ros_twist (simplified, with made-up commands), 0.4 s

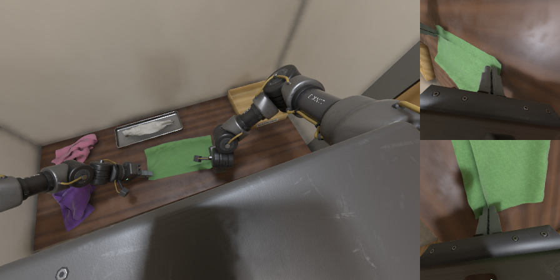R 395 -145 20, 34 0 -94, 94 -9 34, 2. L 429 151 22, -1 -65 -76, 9 76 -64, 2. Base. Camera 110 -21 820, 43 -16 -89, -34 -94 0

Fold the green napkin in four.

right_twist: {linear: {x: -0.009, y: -0.001, z: -0.002}, angular: {x: 0.00, y: 0.00, z: 0.00}}
right_gripper: {position: 0.003}
left_twist: {linear: {x: 0.000, y: 0.000, z: 0.000}, angular: {x: 0.00, y: 0.00, z: 0.00}}
left_gripper: {position: 0.003}
cmd_vel: {linear: {x: 0.000, y: 0.000}, angular: {z: 0.000}}
